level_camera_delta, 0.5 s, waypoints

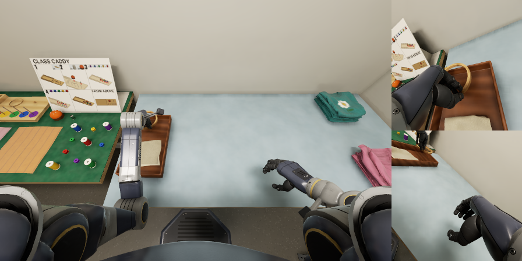R 278 538 161, -16 98 13, -35 -17 92, 41, tips 15 19 124, 21 74 125, 4 75 125, -12 75 122, -28 77 109. L -242 599 451, 7 99 10, 40 6 -92, 1, tips 16 -36 124, 22 -53 126, 4 -51 124, -12 -54 122, -28 -49 109. Base. Head 0 55. Camera 691, 0 82 57, 100 0 0

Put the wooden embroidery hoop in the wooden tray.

R500500500500500500501t500499500i499501500m501500500r500500500l500500500 L504542483499496500499t502468485i497522490m500504498r500504498l500499500 B500500500
